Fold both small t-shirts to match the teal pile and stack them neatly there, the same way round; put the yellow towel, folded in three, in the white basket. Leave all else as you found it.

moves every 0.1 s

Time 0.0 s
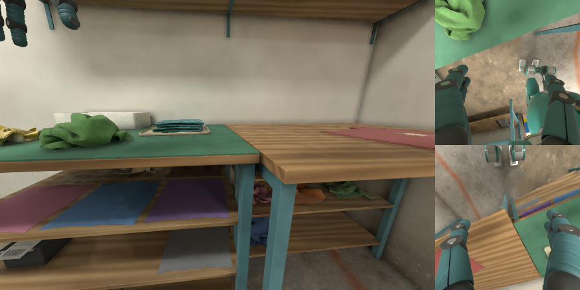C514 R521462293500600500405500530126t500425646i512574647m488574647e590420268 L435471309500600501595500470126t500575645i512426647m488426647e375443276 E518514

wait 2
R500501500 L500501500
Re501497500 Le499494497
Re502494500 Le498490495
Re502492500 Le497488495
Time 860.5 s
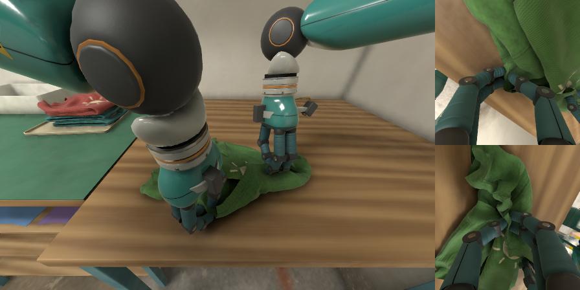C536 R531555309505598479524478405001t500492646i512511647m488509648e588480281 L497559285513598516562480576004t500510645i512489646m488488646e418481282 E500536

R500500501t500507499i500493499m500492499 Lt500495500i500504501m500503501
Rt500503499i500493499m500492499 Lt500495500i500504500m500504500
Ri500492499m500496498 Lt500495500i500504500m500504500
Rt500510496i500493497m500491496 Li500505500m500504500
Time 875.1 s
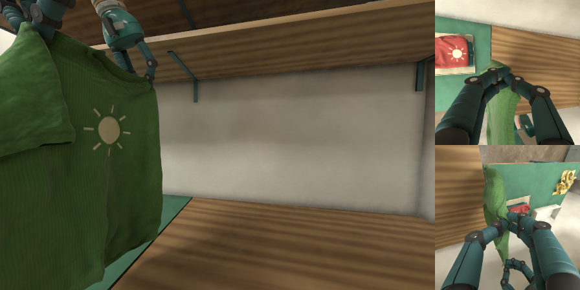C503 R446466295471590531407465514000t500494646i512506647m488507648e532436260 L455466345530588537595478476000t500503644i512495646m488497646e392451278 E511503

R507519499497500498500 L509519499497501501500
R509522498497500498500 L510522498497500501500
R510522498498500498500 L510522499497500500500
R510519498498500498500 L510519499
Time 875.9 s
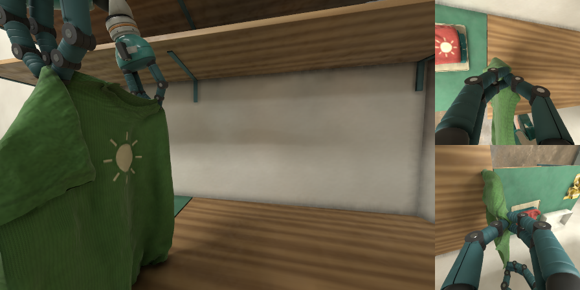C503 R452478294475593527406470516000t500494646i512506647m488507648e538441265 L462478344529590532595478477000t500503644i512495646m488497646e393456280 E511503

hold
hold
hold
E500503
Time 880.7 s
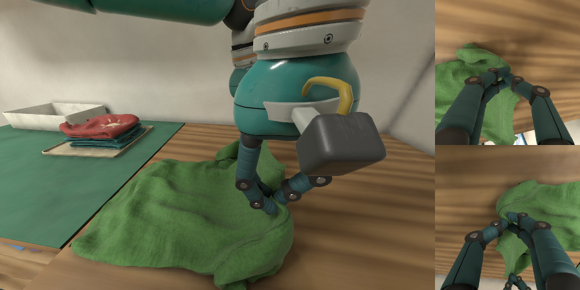C529 R519535280510599506402509515000t500494646i512506647m488507648e586461272 L527535332526596512596476484000t500503644i512495646m488498646e443475295 E509529

R524524496498500497500 L525523497499501500500
R524523496498500496500 L525523497499500500500
R525524496498500496500 L525524497499500500500
R525523496498500496500 L525523497499500500500
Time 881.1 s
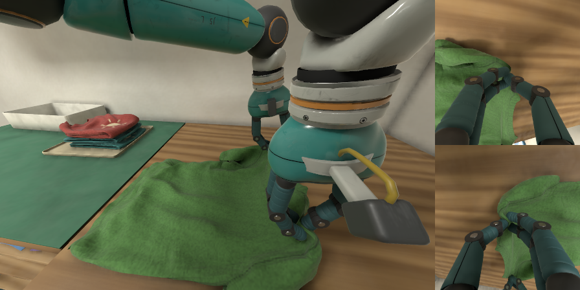C529 R530545279515599503402515515000t500494646i512506647m488507648e592465269 L538545331526596510596476484000t500503644i512495646m488498646e455480292 E509529

R522520496498500496500 L522520497
R518516497499500497500 L519516498500500500500
R513512498499500498500 L514512499500500500500
R510509498499500498500 L510509499
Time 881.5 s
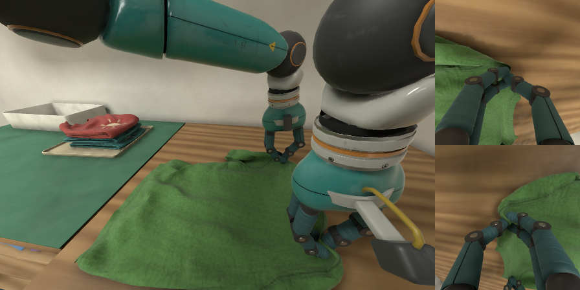C529 R538552277520598501403519514000t500494646i512506647m488507648e596469267 L546553329525596509596476484000t500503644i512495646m488498646e466484289 E509529

R506505499 L505505500
L501501500500500500500
L500500500
hold
R499500500
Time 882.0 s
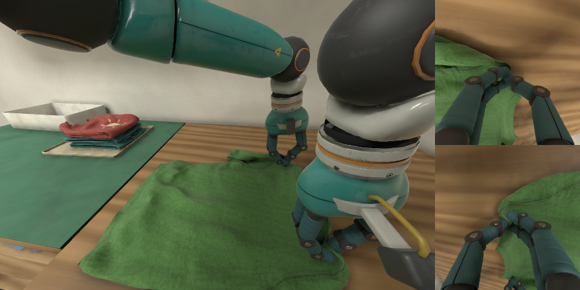C529 R540554277521598500403521514000t500494646i512506647m488507648e596469267 L547554329525596508596476484000t500503644i512495646m488498646e468485288 E509529

E491507
E475520
E463530
E467527
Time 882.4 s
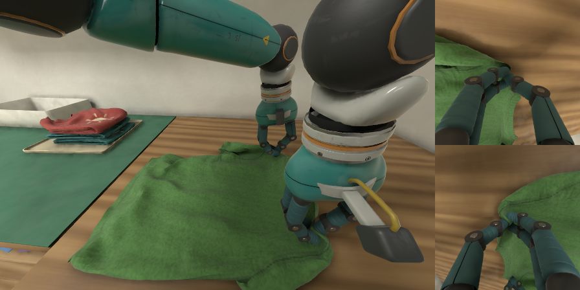C532 R536552280521598502402521507000t500494646i512506647m488507648e593468275 L539553333524596510597476492000t500503644i512495646m488498646e463483286 E504532

hold
hold
hold
hold
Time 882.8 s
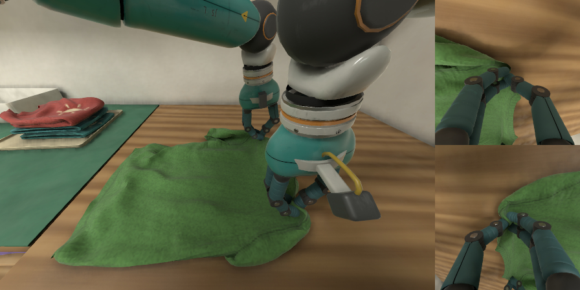C536 R532551283521598504402521500000t500494646i512506647m488507648e589467281 L531551336524596512597476499000t500503644i512495646m488498646e459482283 E500536

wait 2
R497496500500501500500 L497496501
R493493500500502501500 L494493501
R489489500500503501500 L490488501
R487487500500504501500 L486486500
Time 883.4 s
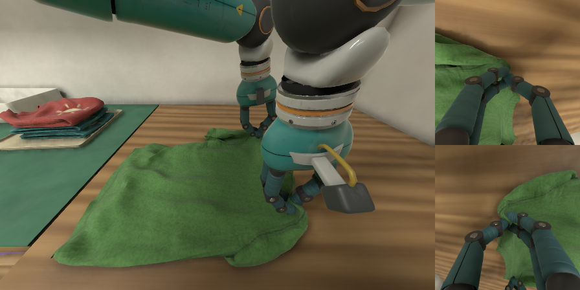C536 R529549283520598503402520502000t500494646i512506647m488507648e588465282 L529549336524596512597476499000t500503644i512495646m488498646e456481284 E500536

R484483500500505502500 L483482500501500500500
R481480500499505502500 L481480500
R480479500499505502500 L479478501
R480480500500506502500 L479479500
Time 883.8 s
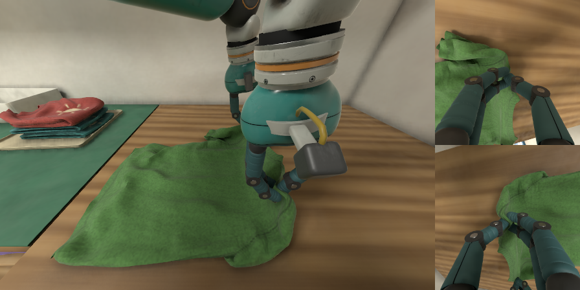C536 R522541283517599501402517509000t500494646i512506647m488507648e583462283 L522541336524596513597476498000t500503644i512495646m488498646e446476286 E500536

R480479500500506502500 L479479500
R481480500500506502500 L480479500501500500500
R481480500500507502500 L480479500
R481480500499509502500e486488502 L479478500502501500500
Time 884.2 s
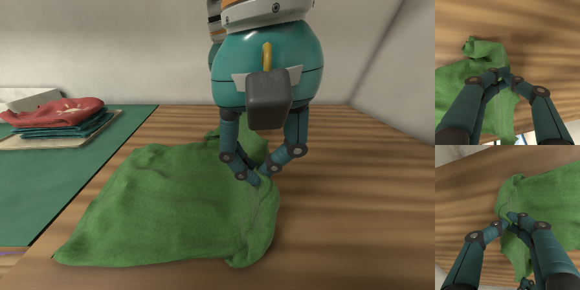C536 R513532283514599500403514519000t500494646i512506647m488507648e578459285 L513532336524596514597476498000t500503644i512495646m488498646e436472287 E500536

R480480500499510502500 L479478500503502500500
R480480500500511501500 L479479500503502501500
R480480500500512501500 L479479499502502501500
R480480500499512501500 L479479499502502501500
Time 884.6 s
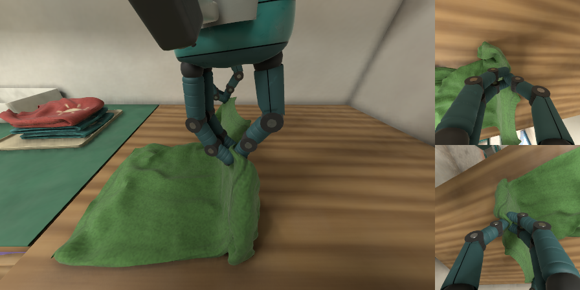C536 R505523283512599497407512534000t500494646i512506647m488507648e571454285 L505524336524596517597477495000t500503644i512495646m488497646e427467286 E500536

R480480500499511501500 L479479500503502501500
R481481500500511501500 L480479500503502501500
R480480501500512502500 L479478500503502500500
R481481500500511502500 L480479499503502500500
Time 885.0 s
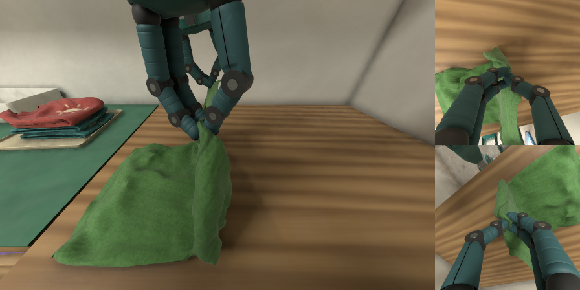C536 R496515283509599495414511549000t500494646i512506647m488507648e565450286 L496515336523595521597478491000t500503644i512495646m488497646e419462284 E500536

R482482500500510501500 L481482499503502501500
R485485500499508501500 L484485500502502501500
R489489501499507501500 L488488500
R493493500500505500500 L492491500501501500500
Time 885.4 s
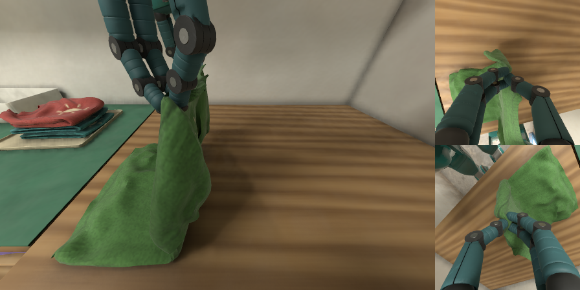C536 R490508283507600493420510560000t500494646i512506647m488507648e560447285 L489509335523595523597479488000t500503644i512495646m488497646e413459282 E500536

R496496500 L496495500
hold
L499499500
hold
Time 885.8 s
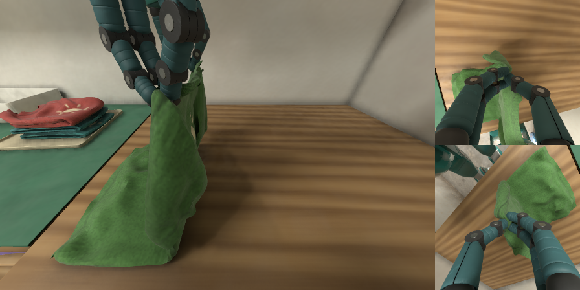C536 R488507283507599493422510561000t500494646i512506647m488507648e559446285 L489507335523594523597479487000t500503644i512495646m488497646e412458281 E500536

hold
hold
hold
hold
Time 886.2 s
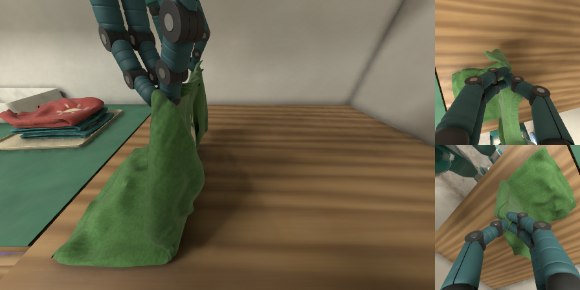C536 R488507283507600493421510561000t500494646i512506647m488507648e559446285 L488507335523594523597479487000t500503644i512495646m488497646e412458281 E500536

hold
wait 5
R503503499500501500500 L502502500
R506506498500502500500 L504505499
R509510497500503499500 L507509497
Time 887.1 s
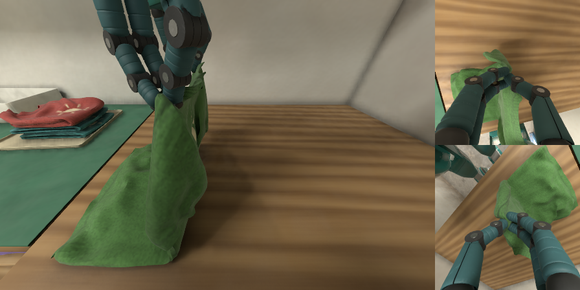C536 R489508283507600493422510562000t500494646i512506647m488507648e560447285 L489508335523594523597479487000t500503644i512495646m488497646e412459281 E500536

R512513496500504499500 L510512497499499500500
R515516496500505499500 L514515497
R517518496501507498500e513503500 L516517497499499500500
R517518496501507498500 L517517497499499500500
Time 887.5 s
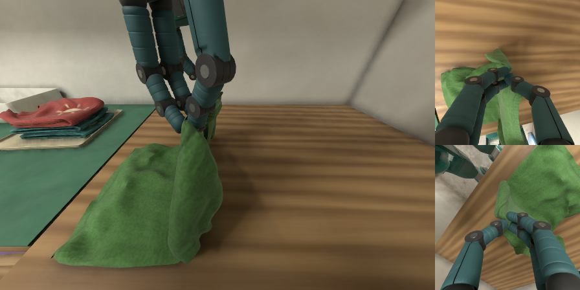C536 R495514282509599493428511568000t500494646i512506647m488507648e564449285 L495514334523595522597479489000t500503644i512495646m488497646e416462283 E500536

R517518497500506498500 L516517498498499500500
R518519498500504498500 L516518499498499499500
R518519499 L516518501498498499500
R518518500501500499500 L517518502498498500500
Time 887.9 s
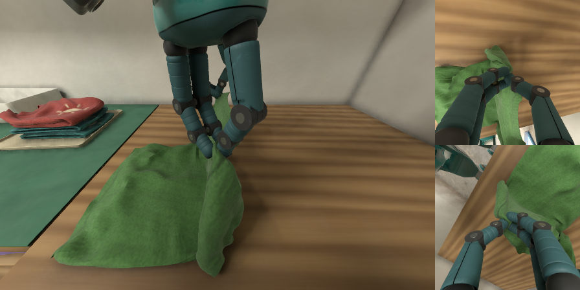C536 R502521281510599493432512572000t500494646i512506647m488507648e569452285 L502522333524595519597478492000t500503644i512495646m488497646e423466285 E500536

R518518501501498499500 L517518502498498500500
R518519502501497499500 L517518503498498500500
R518519502500497499500 L516518504498498499500
R518519502500497499500 L517517504498498499500
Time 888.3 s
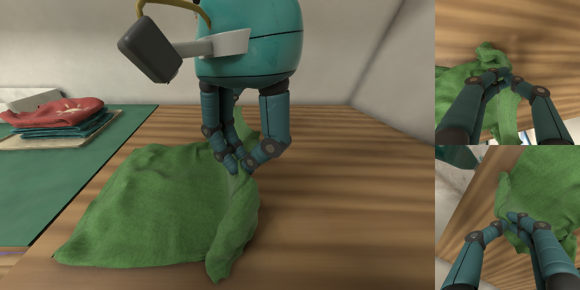C536 R509529282512599495430512570000t500494646i512506647m488507648e575455285 L509529334524596516597477495000t500503644i512495646m488498646e431470286 E500536

R518519502501496499500 L517517504498498500500
R518518502501496499500 L517517504498499500500
R518518502500495499500 L516517504498499499500
R518518502499491499500 L516516504499498499500
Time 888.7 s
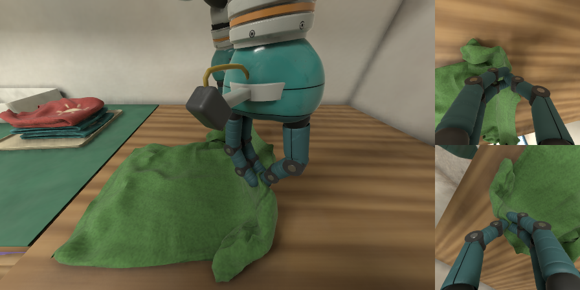C536 R516536283513599496426512566000t500494646i512506647m488507648e580459284 L516537335524596513597476498000t500503644i512495646m488498646e440474286 E500536

R518518501499486499500 L516516504499498500500
R518518501499484499500 L517517504
R517517501499483499500e509504497 L517516503500499500500
R517517501499483498500 L516516503500498500500
